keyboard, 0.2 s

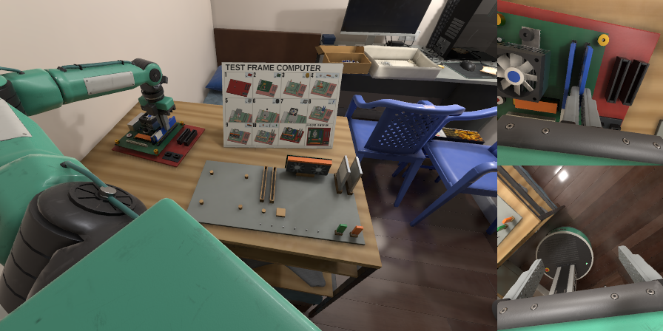R 430 289 66, 0 100 0, 77 0 -64, 110. L -320 505 672, 0 100 1, 95 0 -31, 5. Base. Head 40 47. Camera 572, 0 73 68, 100 0 0

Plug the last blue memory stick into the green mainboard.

L> f4 x5
